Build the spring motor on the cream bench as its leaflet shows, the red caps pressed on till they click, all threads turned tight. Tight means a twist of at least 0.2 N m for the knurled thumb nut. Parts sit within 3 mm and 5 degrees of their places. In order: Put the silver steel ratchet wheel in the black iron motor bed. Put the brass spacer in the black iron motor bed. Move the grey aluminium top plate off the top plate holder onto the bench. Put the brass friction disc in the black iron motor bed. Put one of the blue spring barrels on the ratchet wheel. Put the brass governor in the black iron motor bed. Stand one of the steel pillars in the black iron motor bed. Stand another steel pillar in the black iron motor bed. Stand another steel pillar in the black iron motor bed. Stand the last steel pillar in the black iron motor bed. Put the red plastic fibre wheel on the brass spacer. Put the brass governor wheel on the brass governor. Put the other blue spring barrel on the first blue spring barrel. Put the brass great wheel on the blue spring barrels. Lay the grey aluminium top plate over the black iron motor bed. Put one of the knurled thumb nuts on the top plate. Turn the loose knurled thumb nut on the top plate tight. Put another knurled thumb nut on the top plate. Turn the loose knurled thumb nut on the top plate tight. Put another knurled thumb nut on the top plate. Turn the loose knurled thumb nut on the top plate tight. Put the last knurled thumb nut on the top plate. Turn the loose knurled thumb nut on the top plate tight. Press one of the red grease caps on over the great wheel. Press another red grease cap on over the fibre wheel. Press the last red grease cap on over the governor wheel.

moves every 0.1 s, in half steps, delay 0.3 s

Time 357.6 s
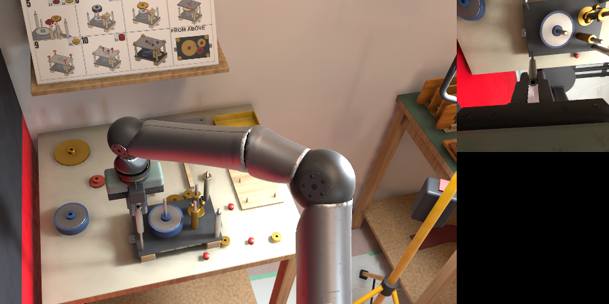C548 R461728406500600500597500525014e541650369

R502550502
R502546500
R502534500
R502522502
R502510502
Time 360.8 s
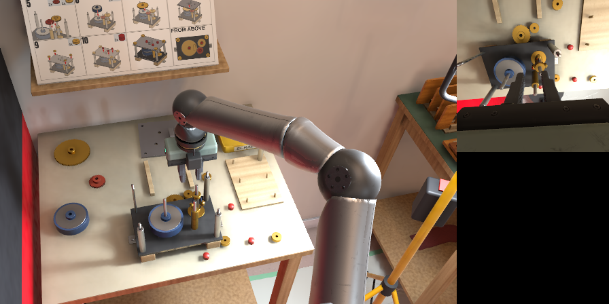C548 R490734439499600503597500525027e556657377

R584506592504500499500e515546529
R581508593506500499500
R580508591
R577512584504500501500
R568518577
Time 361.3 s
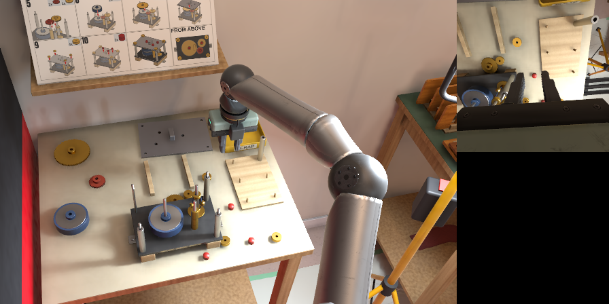C548 R513736465498600506597500525027e563669385

R553524561
R536530544
R520530524502500498500
R506524509
R500512502502500500500
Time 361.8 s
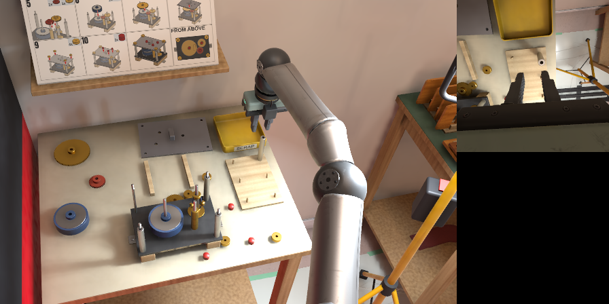C548 R533740487497600509597500525027e559685394

hold
hold
hold
hold
hold
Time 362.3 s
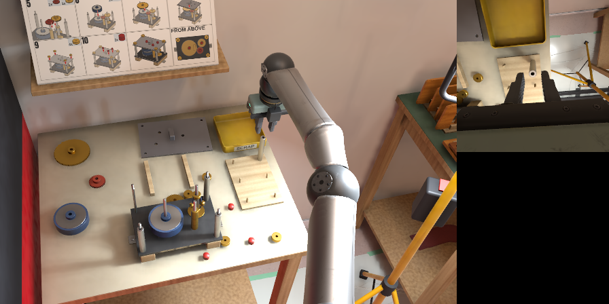C548 R536745490497599510597500525027e558689396

R500514500
R500530502
R500540502
R498540500
R500532500e514516501
R500522500e510512502
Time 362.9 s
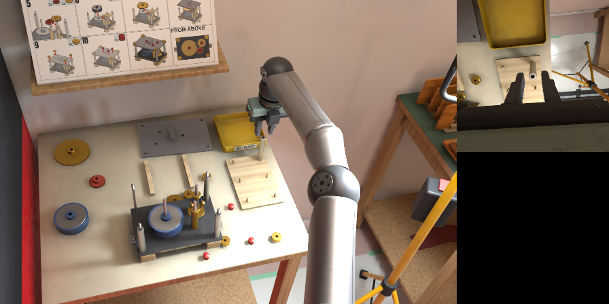C548 R536750490497599510597500525027e559690396

R502512500
hold
hold
R500500500500500500473
hold
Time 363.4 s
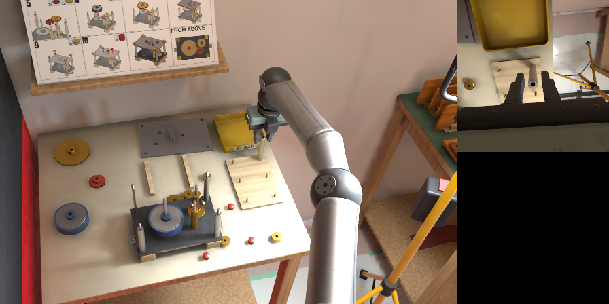C548 R536756490497599510597500525027e561693397

hold
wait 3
R500484500
R498468500
R494464497
R489468492
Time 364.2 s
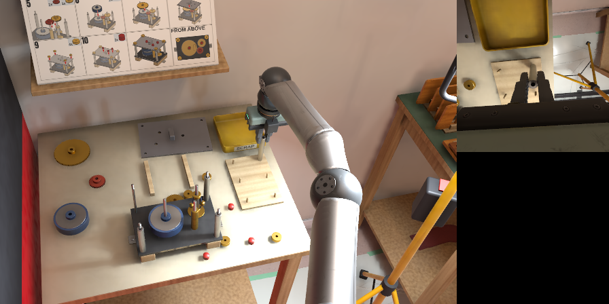C548 R536756490497599510597500525014e561693397

R471470480
R450472466
R428468451
R412462442e494448476
R406458439e486452477
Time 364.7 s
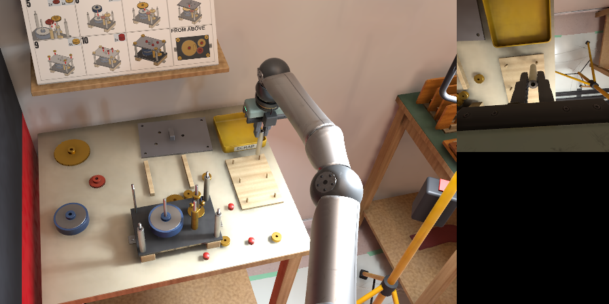C548 R532748488497599510597500525014e560688395

R406460439e478454477
R406460439e472456478
R406458439e467460479
R404458438e463466481
R404460436e459470482
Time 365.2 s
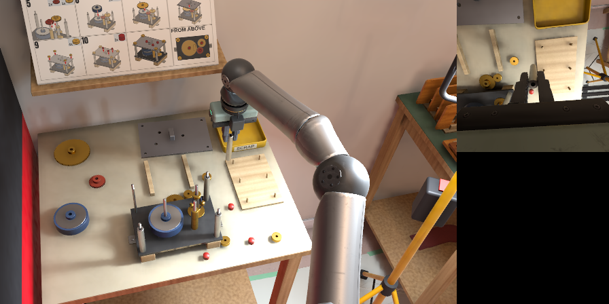C548 R509738472498599510597500525014e557673389

R406460437e457472481
R408460439e454476483
R406460439e452480484
R410464441e450484484
R419468447e452488486
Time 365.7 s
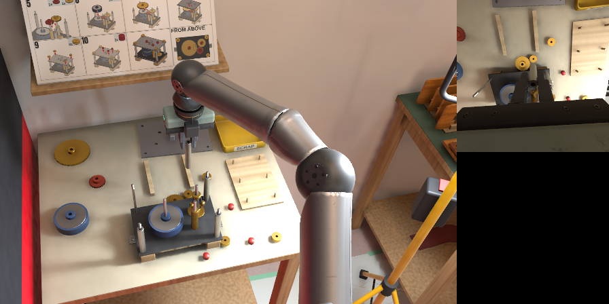C548 R483726455498599510597500525014e546664383

R430476454e457494490
R444484463e465498491
R459494471
R476506485
R491514494
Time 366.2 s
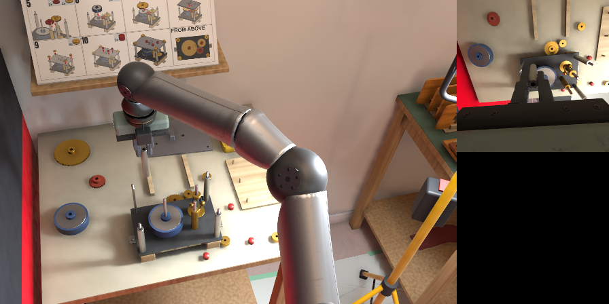C548 R461718440498599510597500525014e533660379

hold
R500502500
hold
hold
R500502500
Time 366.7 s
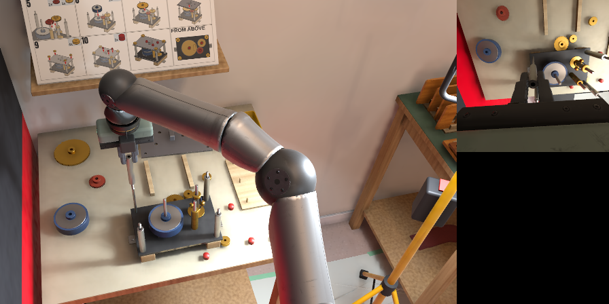C548 R453718435498599510597500525014e530660378

R500506500
R500508500
R500510500
R500510500
R500510500
R500510500
